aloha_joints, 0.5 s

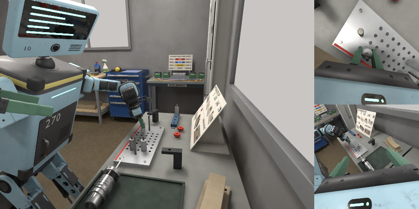R joints 35 63 47 128 -61 90 -6, 333 -352 390, 56 71 -43, 79 -62 1, 110. L joints 89 51 -74 127 -121 96 89, 444 229 72, 29 9 -95, 30 -95 0, 27. Torso joints 450. Base. Camera 641 -687 508, -11 94 -32, 99 11 -2
[1.546, 0.897, -1.294, 2.216, -2.106, 1.682, 1.545, 0.25, 0.618, 1.098, 0.815, 2.226, -1.071, 1.574, -0.099, 1.00, 0.450, 0.000, 0.000, 0.000]

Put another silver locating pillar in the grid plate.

[1.523, 0.897, -1.308, 2.208, -2.134, 1.663, 1.543, 0.00, 0.618, 1.099, 0.813, 2.226, -1.071, 1.572, -0.099, 1.00, 0.450, 0.000, 0.000, 0.000]
